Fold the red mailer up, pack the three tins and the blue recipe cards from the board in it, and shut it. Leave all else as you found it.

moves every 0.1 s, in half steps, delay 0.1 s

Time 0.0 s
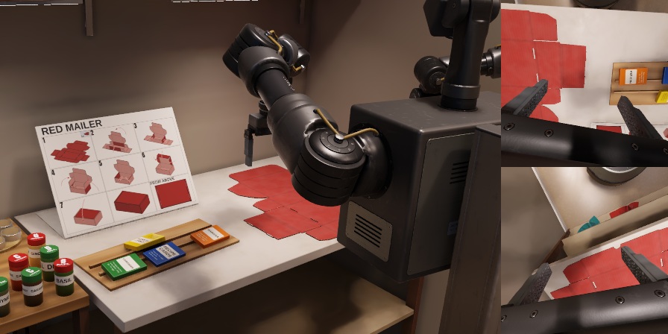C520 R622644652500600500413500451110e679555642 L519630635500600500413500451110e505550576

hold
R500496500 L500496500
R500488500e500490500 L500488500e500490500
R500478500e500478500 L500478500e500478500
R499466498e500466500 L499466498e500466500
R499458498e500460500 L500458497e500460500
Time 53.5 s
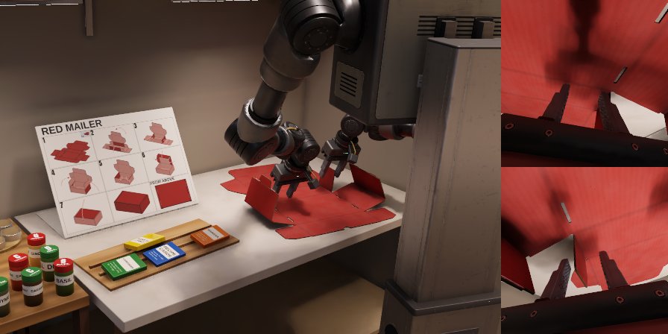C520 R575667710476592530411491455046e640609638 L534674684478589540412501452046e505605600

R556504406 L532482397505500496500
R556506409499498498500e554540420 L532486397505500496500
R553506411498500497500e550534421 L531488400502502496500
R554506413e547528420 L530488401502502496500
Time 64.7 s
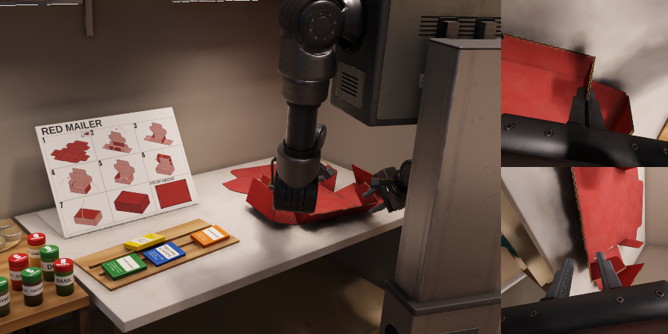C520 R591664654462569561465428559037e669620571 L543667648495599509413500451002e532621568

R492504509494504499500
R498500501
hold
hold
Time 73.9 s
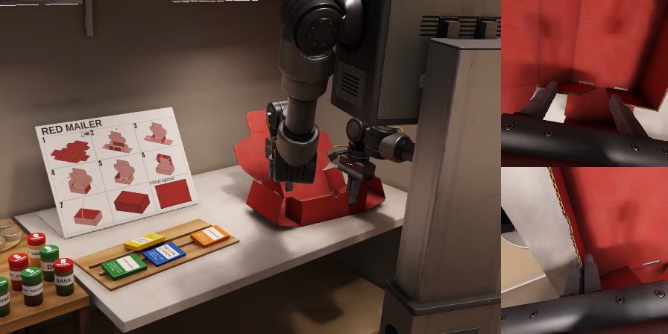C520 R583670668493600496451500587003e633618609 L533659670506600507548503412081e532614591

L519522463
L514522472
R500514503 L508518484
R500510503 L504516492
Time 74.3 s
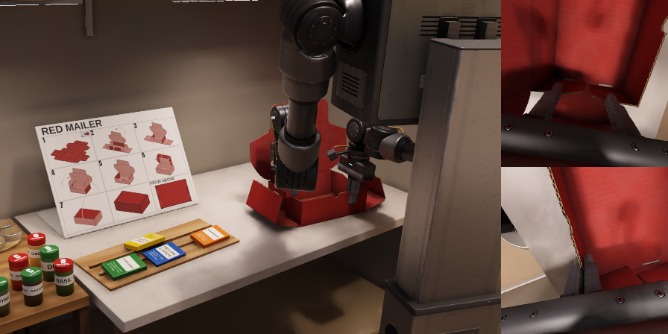C520 R583670668493600497451500587003e633618609 L536661664507600506548502412067e533616586

L500512497
hold
hold
hold
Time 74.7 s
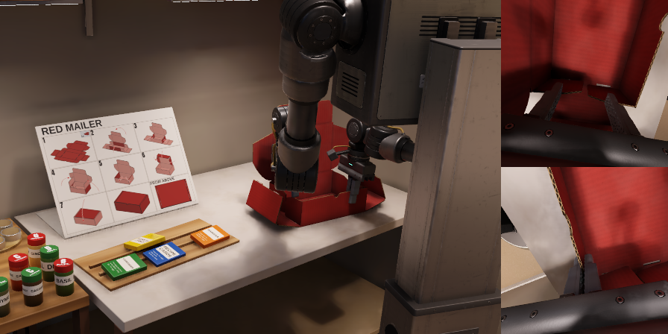C520 R583670668493600496451500587003e633618609 L536662663507600506548502412067e533616585

R500504503500504500520 L496510498
R500498503 L493510498
R502482506506502505500
R506466508515502509500
R516452511524500514500
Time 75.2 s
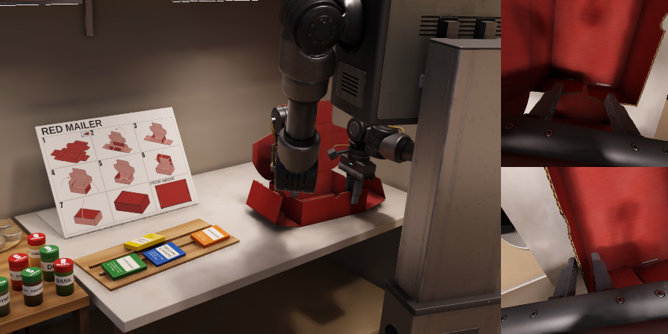C520 R584667669490599501453494588023e635619607 L536661663507600505548501412067e533617585

R520444513529500518500
R519442515532498518500
R519446518531496517540
R514460522526484510540
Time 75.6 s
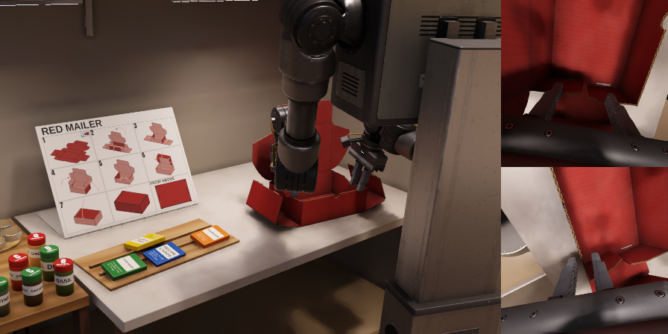C520 R587656671479596520454472584023e644622599 L536661663507600505548501412067e533617585

R508478524520474500540
R502490526515468491540
R502494529513466487540
R502496529511464489540
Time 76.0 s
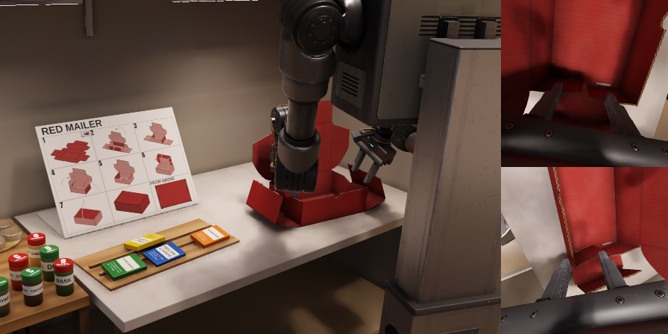C520 R589651677475593529436462567064e644622599 L536661663507600505548501412067e533617585

R501496527511464489540
R501494527513464487500
R501494527513464487500
R501496527511464489500
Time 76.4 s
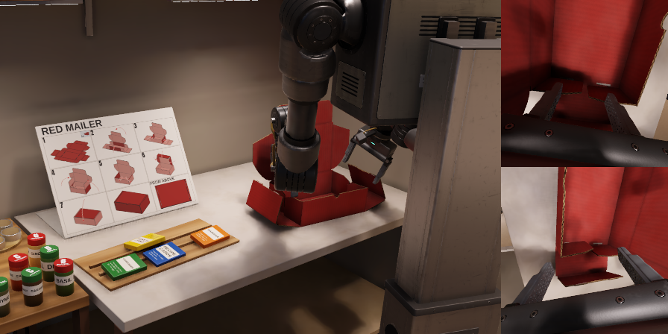C520 R590650681476592530420463548104e642621602 L536661663507600505548501412067e533617585

R501496527511464489500
R501496527513464487500
R501496527513464487500
R501494527511466489500
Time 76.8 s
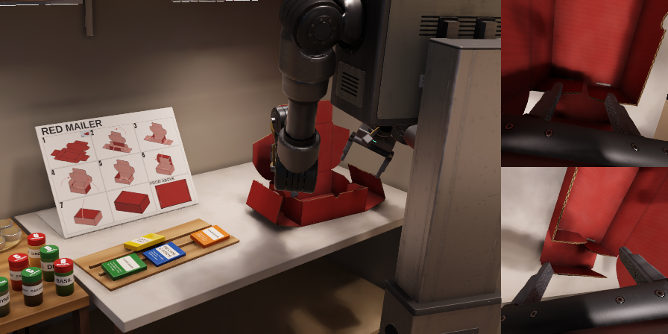C520 R590649686475591532408468522104e640621605 L536661663507600505548501412067e533617585

R501494527513466490500
R501494527514464489500
R501496524513464487500
R501496527513464487500
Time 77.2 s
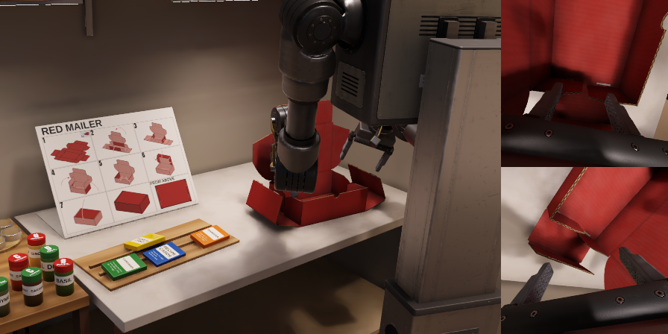C520 R591648692474590534404474494104e638620608 L536661663507600505548501412067e533617585

R501496527511464489500
R501496527511464489500
R501494527513464487500
R501496527513466487500
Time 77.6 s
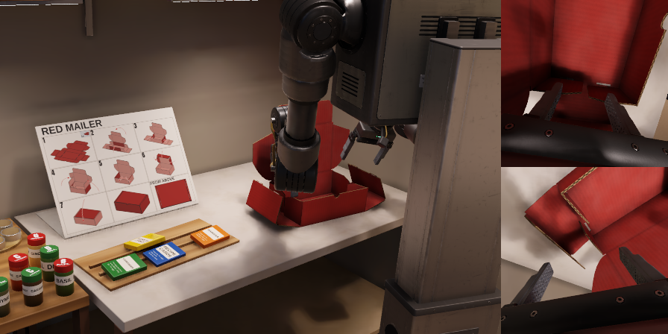C520 R591646697473590535407484468104e635618611 L536661663507600505548501412067e533617585

R501502524507468487500
R502522522499474486500
R501544517488482484500
R503568510478490482500
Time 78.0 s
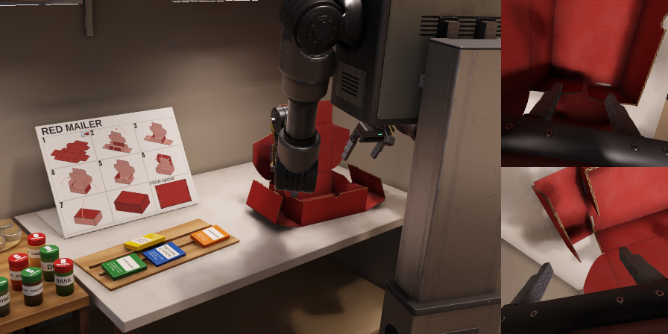C520 R592649701474591532415494448104e635617618 L536661663507600505548501412067e533617585

R502580506470496480500
R504584505470500480500
R502582503474502482500
R503578500483500488500e508478549
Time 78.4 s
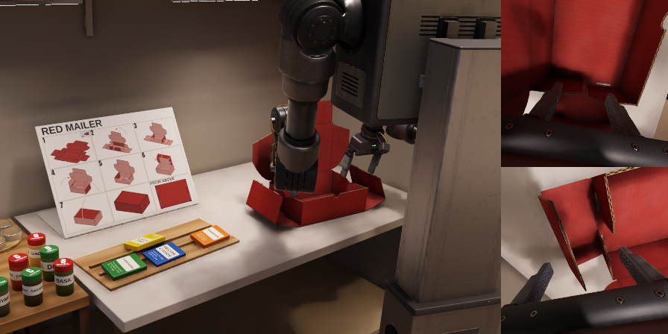C520 R592667702488599510415495447104e635612630 L536661663507600505548501412067e533617585

R501568502491500495500
R501544502
hold
hold
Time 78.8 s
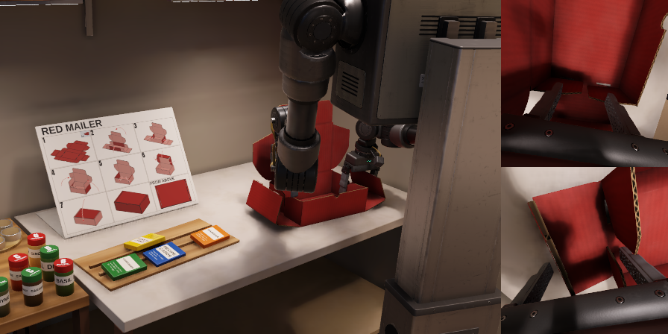C520 R593677702490599506415495447104e636610635 L536661663507600505548501412067e533616585

hold
hold
R497502502
R495502504
hold
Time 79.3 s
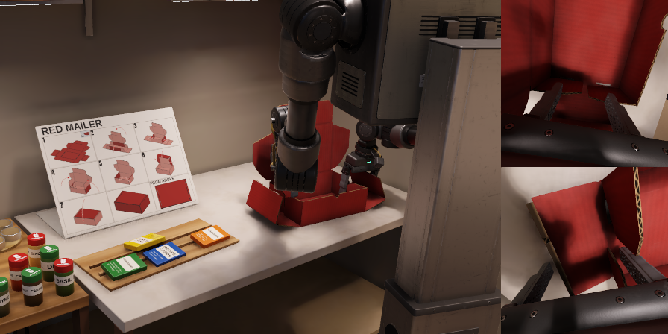C520 R593676703490599506415495447104e636610635 L536661663507600505548501412067e533616585

hold
R498502501
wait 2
Re505498506
Re512494519
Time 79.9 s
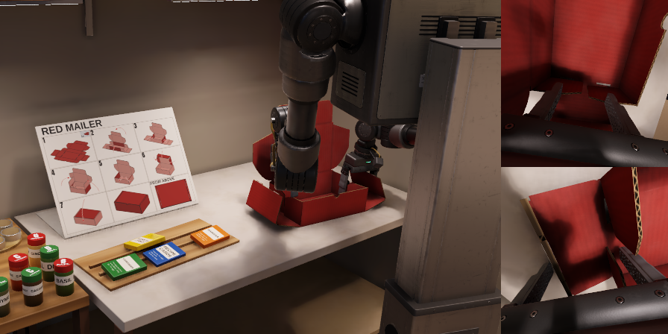C520 R592677702490599506415495447104e636609635 L536661663507600505548501412067e533616585

Re518488529
Re520484535
Re519480538
Re518476539
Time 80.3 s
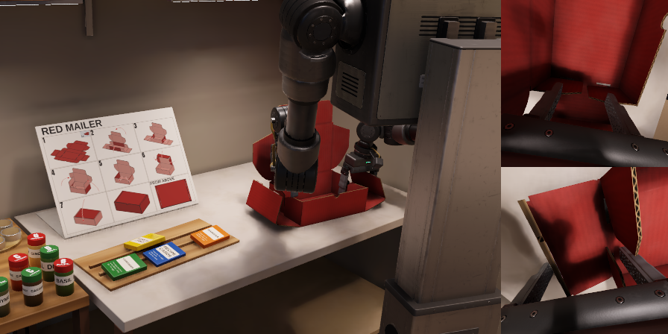C520 R592677703490599507415495447104e640607642 L536661663507600505548501412067e533617585

Re516472541
Re513478533
hold
hold
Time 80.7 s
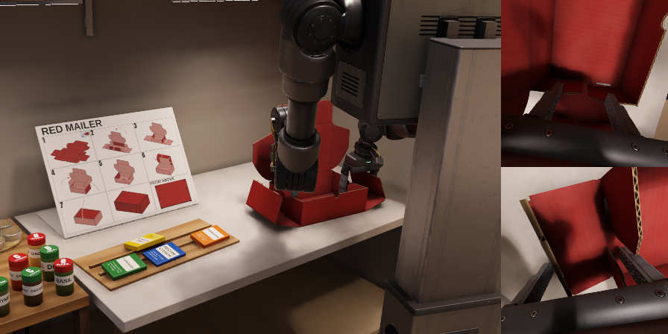C520 R592677703490599507415495447104e643603648 L536661663507600505548501412067e533617585

hold
R488498494
R480494487501500502500
R480482487504500512500
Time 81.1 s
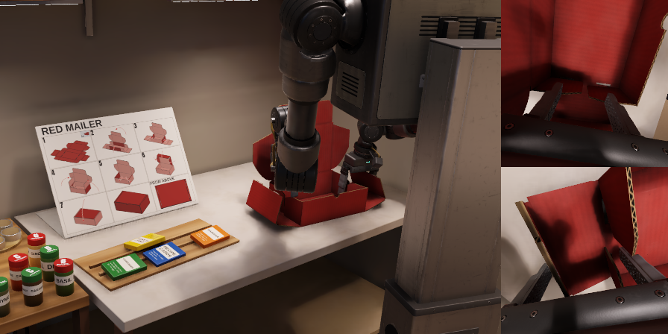C520 R590676701490599507415495447104e642603647 L536661663507600505548501412067e533617585

R485468491507502522496
R481452489509504531500
R475444484510504535491
R470448480510504535500
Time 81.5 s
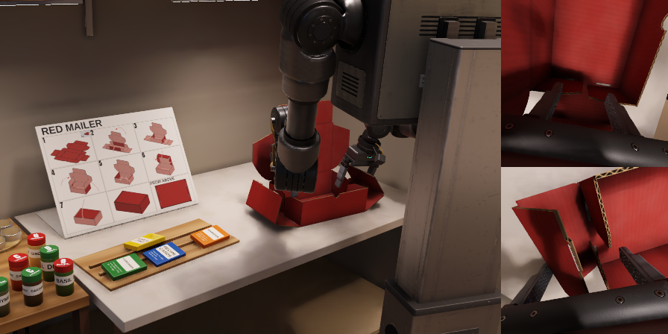C520 R587666699471595514416482448096e647609639 L536661663507600505548501412067e533617585

R466458479507506535496
R464466480506506534500
R464470480504506535497
R466476479498504530500
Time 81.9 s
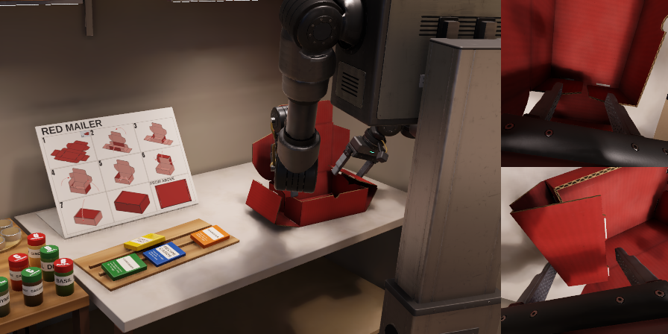C520 R580658694448583520421463451090e649614629 L535661663507600505548501412067e533617585

R467480480493502523500
R475490487493500513500
R486498495496500505466
R505506506
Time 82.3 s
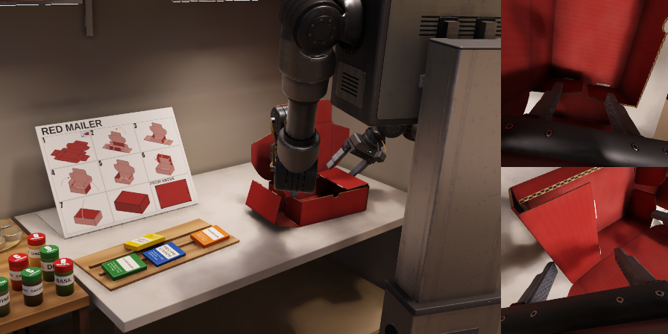C520 R576656692442580518424455453077e648615627 L535661663507600505548501412067e533617585

R514512512500500500465
R517520512502500496500
R514522512504500492500
R509516508
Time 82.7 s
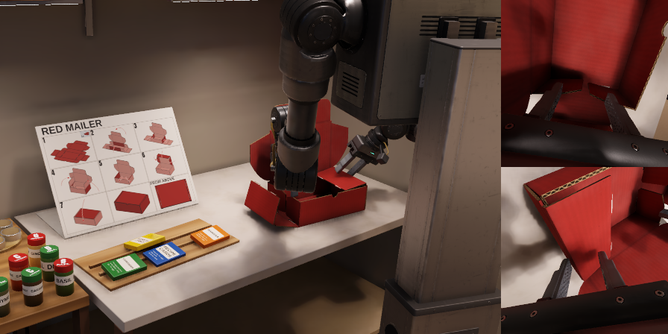C520 R580659694445581519423458452043e650615627 L536661663507600505548501412067e533616585

R504506505
hold
hold
hold
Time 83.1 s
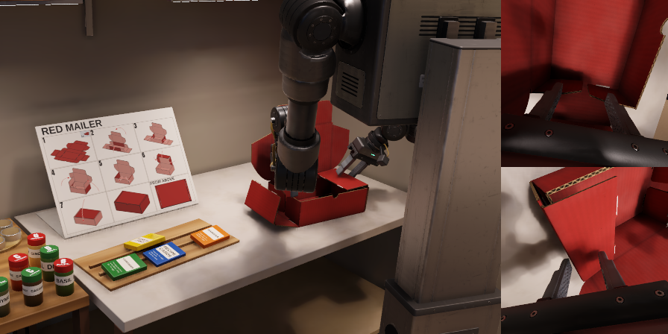C520 R581659695445581520422459452043e650615628 L535661663507600505548501412067e533616585

R496524498507500489500
R494548495514502476500
R492556493518502471500
R496550498518500471500
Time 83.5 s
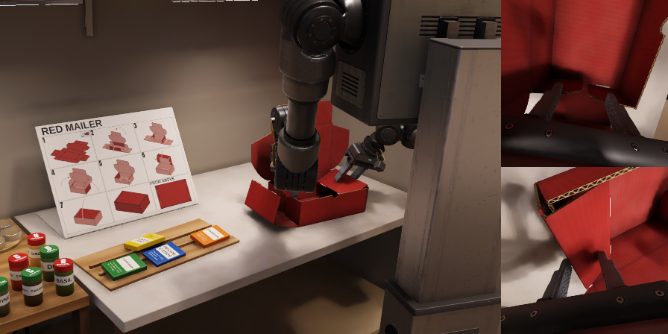C520 R580667694458586528417476450043e652616625 L535661663507600505548501412067e533616585

R500542500520500470500
R504534502520500470492
R508520507519500475500
R510510513519500483500
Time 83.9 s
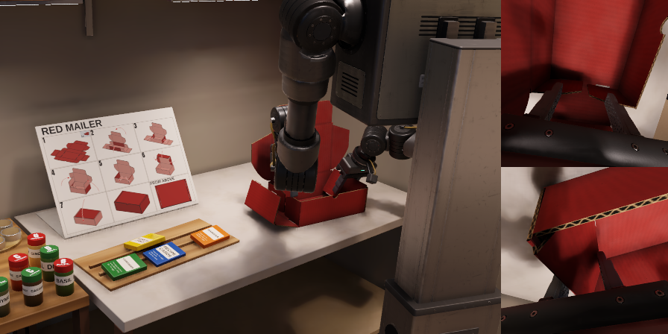C520 R580673694474589538415497448035e656615628 L535661663507600505548501412067e533616585

R508504514519500488500
R508506514519502488500
R508514514518502481500
R509524511516500478500
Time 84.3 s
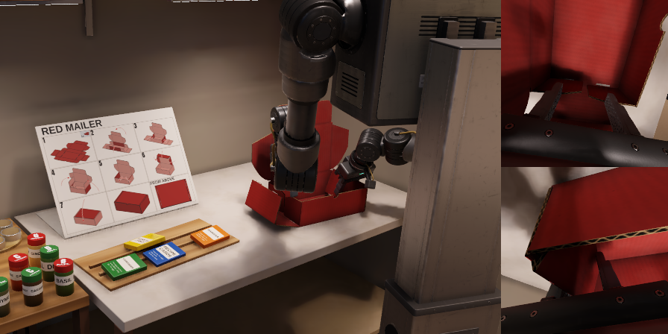C520 R581674696482585550415512448036e658613633 L535661663507600505548501412067e533616585

R509532508509500483500
R506536505504500492497
R505534504
R504528505
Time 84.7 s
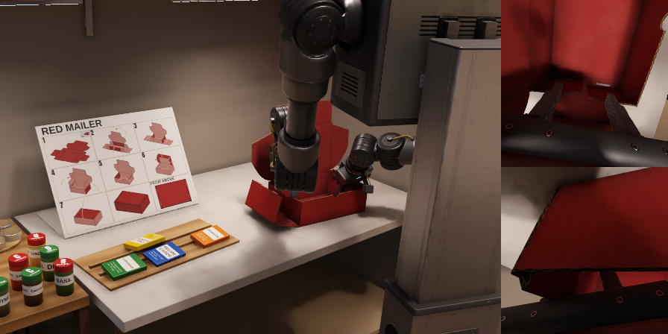C520 R582676697489584553417521449036e656611636 L535661663507600505548501412067e533616585

hold
hold
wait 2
R509518511502498503490
R512510516
